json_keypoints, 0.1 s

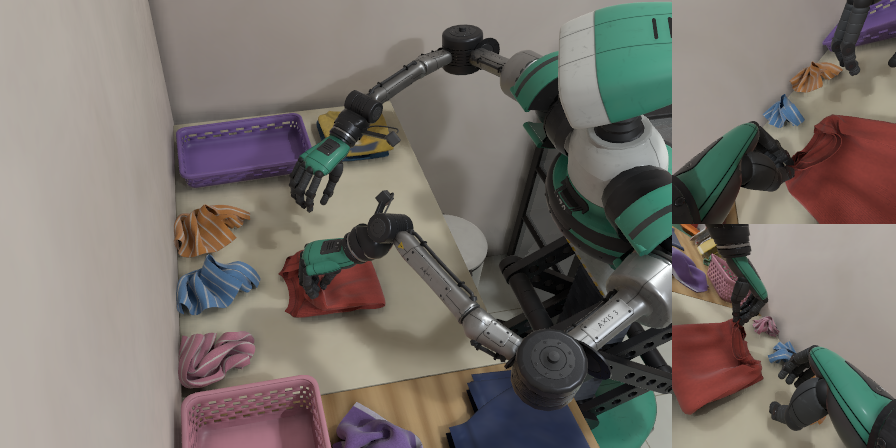R 580 -205 864, 27 20 -94, 75 57 34, 35, tips 15 22 124, 21 72 125, 4 72 125, -12 72 121, -28 74 110. L 611 -5 842, 12 -4 -99, -92 37 -13, 0, tips 15 -39 125, 20 -52 126, 4 -48 126, -13 -47 122, -27 -49 109. Base. Camera 734 790 1772, -14 -71 -69, -98 19 0
{"right": {"points": [547.8, -229.4, 976.9, 559.5, -220.8, 854.7, 600.6, -189.7, 873.0], "thumb": [15.1, 22.0, 124.2], "index": [21.0, 71.8, 125.3], "middle": [4.1, 71.6, 125.1], "ring": [-12.5, 72.4, 121.4], "little": [-28.0, 74.1, 109.6]}, "left": {"points": [596.7, -0.5, 961.0, 602.0, -1.8, 840.7, 620.4, -9.2, 843.3], "thumb": [14.9, -38.6, 125.1], "index": [20.3, -51.6, 125.9], "middle": [3.9, -48.3, 126.2], "ring": [-12.7, -47.1, 122.0], "little": [-27.1, -49.0, 109.5]}, "base": [0.0, 0.0, 0.000]}

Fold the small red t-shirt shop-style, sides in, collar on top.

{"right": {"points": [547.7, -229.4, 976.9, 559.6, -220.8, 854.7, 600.4, -189.8, 873.0], "thumb": [15.2, 22.1, 124.2], "index": [20.9, 71.1, 125.3], "middle": [4.0, 71.5, 125.2], "ring": [-12.5, 72.8, 121.5], "little": [-27.9, 74.0, 109.6]}, "left": {"points": [600.7, -1.6, 966.2, 602.3, -1.5, 845.8, 620.9, -8.5, 847.7], "thumb": [17.3, -58.9, 117.6], "index": [19.6, -39.5, 121.0], "middle": [4.6, -42.1, 123.1], "ring": [-12.7, -47.7, 122.0], "little": [-27.0, -49.7, 108.7]}}
